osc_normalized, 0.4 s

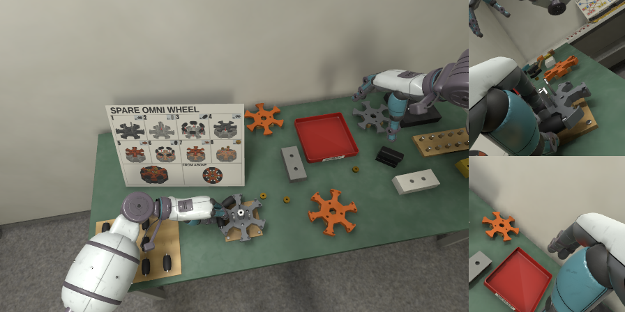R 704 -342 1104, 0 0 -100, 100 0 0, 119, tips 21 -14 152, 30 130 154, 6 130 155. L 686 119 833, -9 -46 -88, 14 87 -47, 8, tips 21 -39 153, 23 -80 154, 9 -56 79. Base. Camera 397 148 1687, 48 -16 -86, -36 -93 -3

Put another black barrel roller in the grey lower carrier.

[0.000, 0.000, 0.000, 0.000, 0.000, 0.000, -1.00, 0.000, 0.000, 0.000, 0.000, 0.000, 0.000, 0.000, 0.000, 0.000, 0.000, 0.000, 0.000, 0.000, 0.000, 0.000, 0.83, -0.001, 0.017, 0.003, -0.001, -0.017, 0.003, 0.000, 0.000, 0.000, 0.000, 0.000, 0.000]
